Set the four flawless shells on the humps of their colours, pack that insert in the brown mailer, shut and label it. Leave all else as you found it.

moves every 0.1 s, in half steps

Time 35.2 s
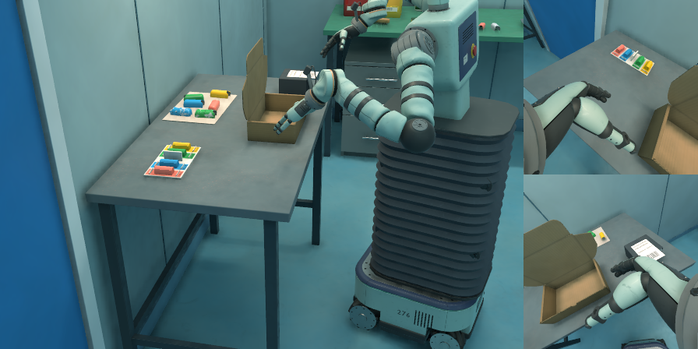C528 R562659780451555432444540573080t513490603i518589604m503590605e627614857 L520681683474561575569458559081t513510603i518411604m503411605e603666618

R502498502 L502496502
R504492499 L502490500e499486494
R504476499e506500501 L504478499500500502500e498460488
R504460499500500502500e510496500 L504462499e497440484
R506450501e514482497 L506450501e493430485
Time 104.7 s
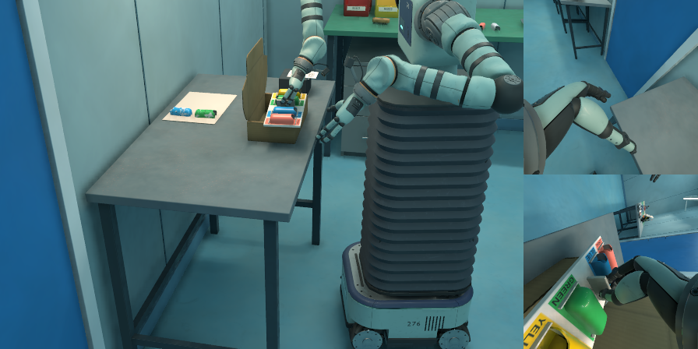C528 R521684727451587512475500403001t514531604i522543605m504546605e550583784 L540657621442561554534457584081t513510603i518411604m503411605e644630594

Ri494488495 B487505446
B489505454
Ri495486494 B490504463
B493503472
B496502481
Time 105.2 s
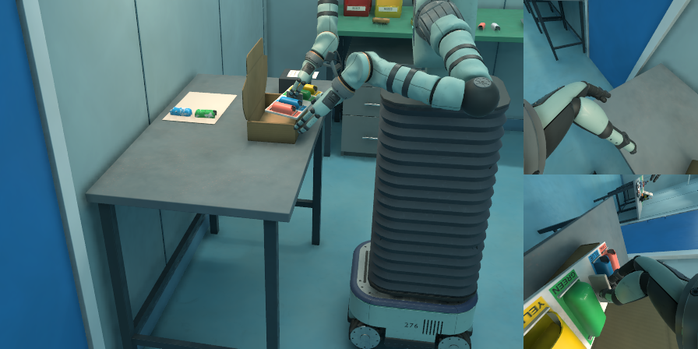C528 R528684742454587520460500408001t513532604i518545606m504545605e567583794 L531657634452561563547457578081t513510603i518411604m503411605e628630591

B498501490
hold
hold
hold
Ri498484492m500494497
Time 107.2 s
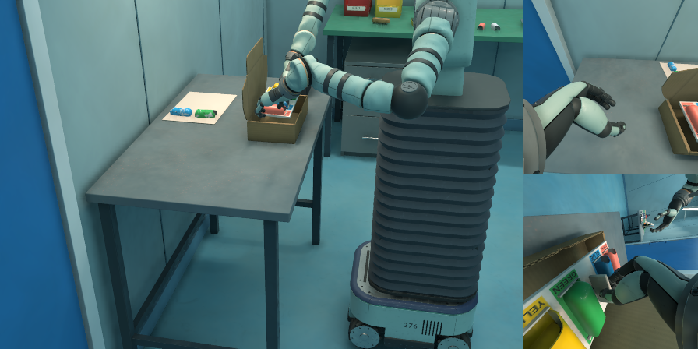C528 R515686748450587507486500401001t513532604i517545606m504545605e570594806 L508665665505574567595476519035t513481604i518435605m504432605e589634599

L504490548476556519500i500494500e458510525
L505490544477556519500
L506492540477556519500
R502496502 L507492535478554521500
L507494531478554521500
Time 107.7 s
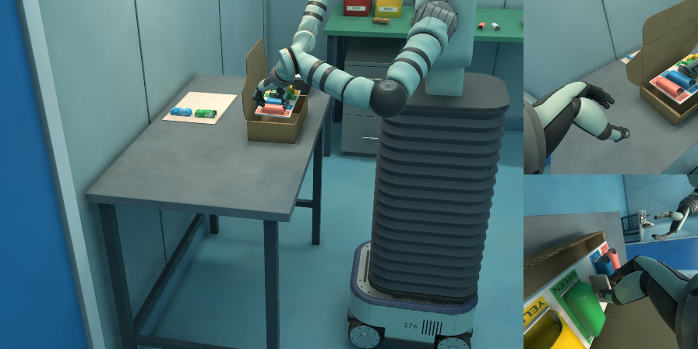C528 R515686748450587507486500401001t513532604i517545606m504545605e570593806 L509664677520590538593494465049t513492605i518429605m503430605e579635606

L506494529480556521500
L505494525482556520500
L501494522482556520500
L499494523482558520500e466506534
L497492523484558520500e467506536
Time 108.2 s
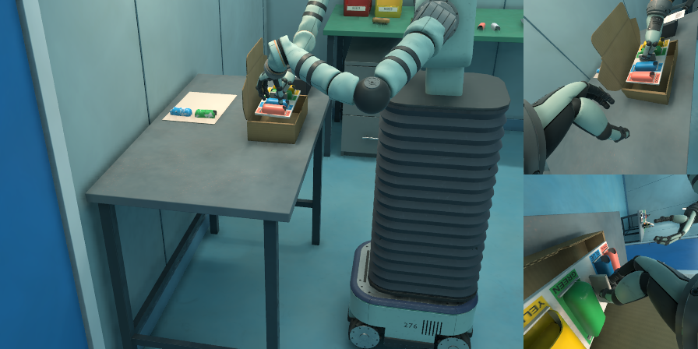C528 R515686748450587507486500401001t513532604i517545606m504545605e570593806 L509664683514599510562499421050t513492605i518429605m503430605e570636613

L495492524486558519500e467504536
L490492522488558519500
L487490523490558521500
L485490524492558520500
L481490526496558519500
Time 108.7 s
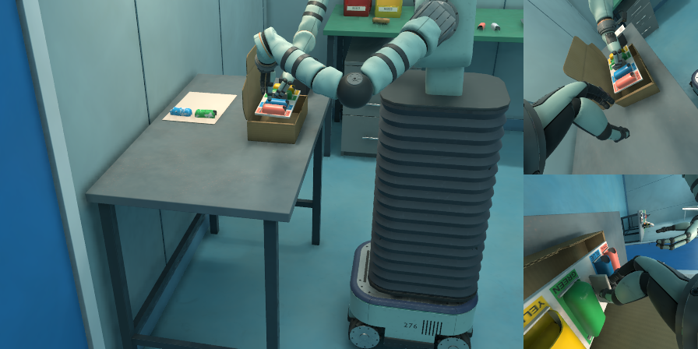C528 R515686748450587507486500401001t513532604i517545606m504545605e570593806 L505663689496600495510496401050t513492605i518429605m503430605e561636623

L478490531498560519500
L476488534500560518500
L473488536506558519500
L471488539510558518500
Rt503519492m500495498 L473486545512558518500
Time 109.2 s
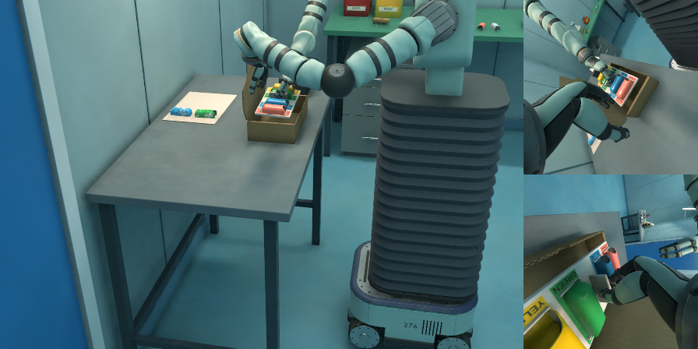C528 R515686748450587507486500401001t513532604i517545606m504545605e569593806 L497661697480598504460496408050t513492605i518429605m503430605e551634638

L473486549516556519500
L474488552521554520500
L477490554524552517500
L483490545521540514500
L491492533517526511500
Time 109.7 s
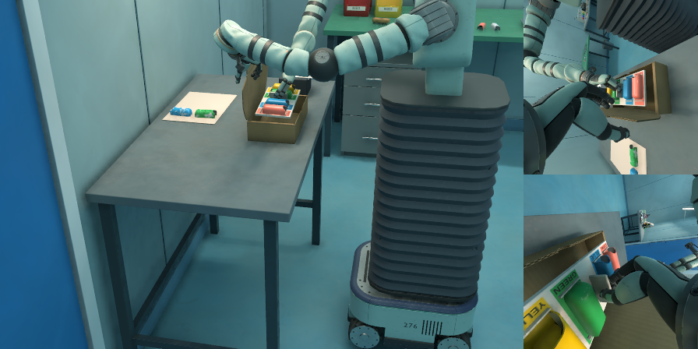C528 R515686748450587507486500401001t513532604i517545606m504545605e570593806 L489658712474590535420500440050t513492605i518429605m503430605e544629657

L497494517510514508500
hold
hold
L504498499
R502500502
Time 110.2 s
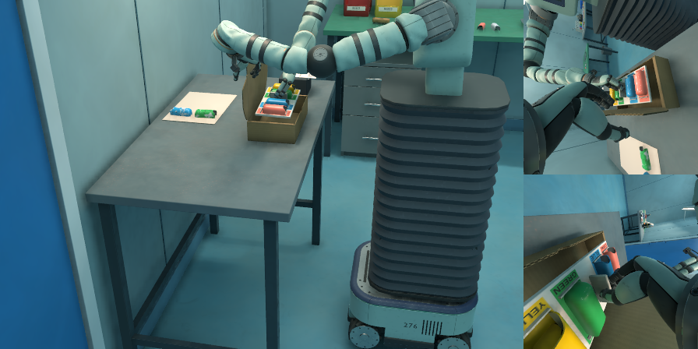C528 R515686748450587507486500401001t513532604i517545606m504545605e570593806 L488658715474587543415500448050t513492605i518429605m503430605e544629660

R502516502
R502534502
R504552499
R504560499 L504496499
R504556501
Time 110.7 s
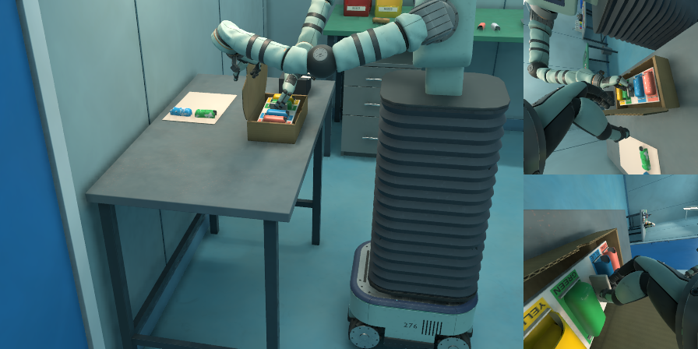C528 R515698748451587507486500401001t513532604i517545606m504545605e569605806 L488658715474587543415500448050t513492605i518429605m503430605e544629660

R502544502
R502530500
R504522499t502514494i499488495m500496498
R504510499500502500500t501505499i500496499m500499500
Rt500499500i500501500m500501500
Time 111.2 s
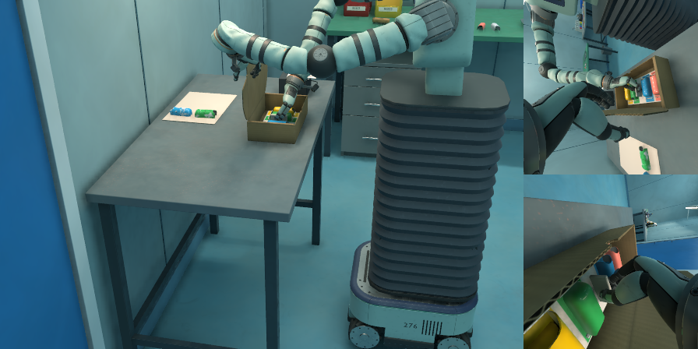C528 R515707748451587507486500401002t513531604i517545606m503545605e570614806 L488658715474587543415500448050t513492605i518429605m503430605e544629659

Rt500499500m500502500
Rt500499500i500502500m500502500
R502496502t500498500i500502500m500503500
Rt500495500i500507500m500506500
Ri500507499
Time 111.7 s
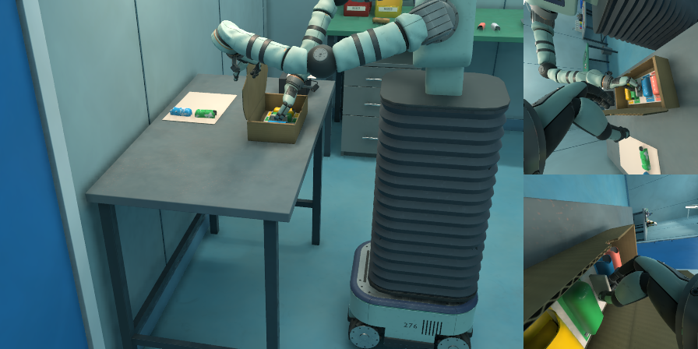C528 R515707748451587507485500401007t513528605i517548606m503549605e570614806 L488658715474587543415500448050t513492605i518429605m503430605e544629660

Rt500497500i500505499m500504500
hold
R502492500
R502470500
R502442500
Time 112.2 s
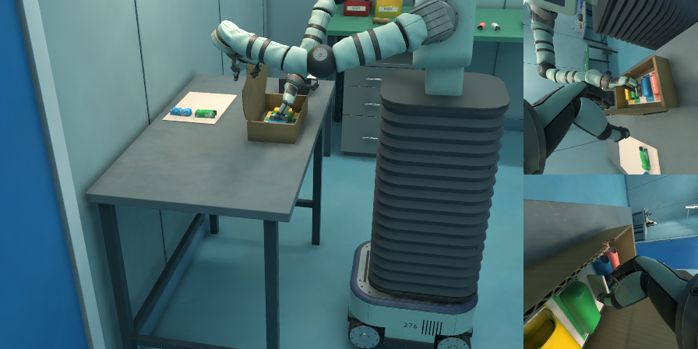C528 R515706748451587507485500401016t513525605i517554605m503554605e569611806 L488658715474587543415500448050t513492605i518429605m503430605e544629660

R502416500
R505406497498500500500t500497500i501502500m500503500e502412500
R517434484491508498500t500492500i501508500m500509500e501446496
R531470465481518496500t500487500i500513500m500514500e499488496
R545480450472528496500t500486500i500514500m500514500e500502500
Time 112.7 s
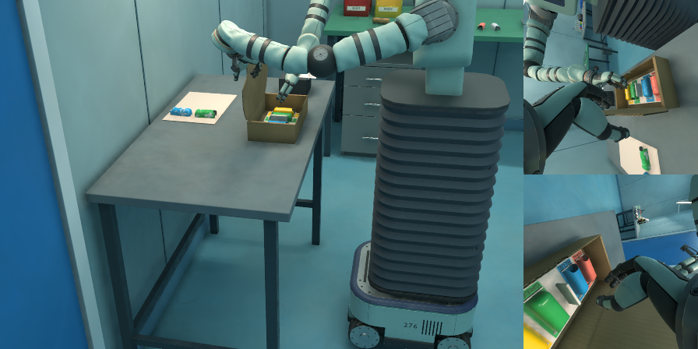C528 R518687744452588504478493403031t513518605i518561605m503562605e569595806 L488658715474587543415500448050t513492605i518429605m503430605e544629660

R555474441468536494500e500506502
R558468447468540494500e497508497
R554464458474540495500e498508498
R545460472481540496500e499506496
R537456482487540499500e497498486
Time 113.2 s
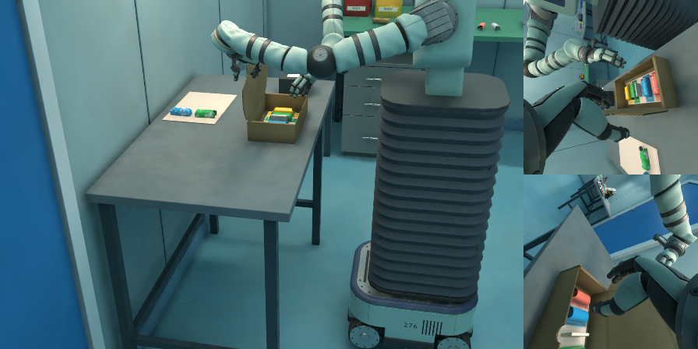C528 R532679731457590498444472422050t512508605i518570605m503571605e569595805 L487658715474587543415500448050t513492605i518429605m503430605e544628660

R529454492498538500500e494486481
R518450500507536503500e493476469
R506446507517532505500e495458458
R494442511526528505500e497444449
R482440512533524503500
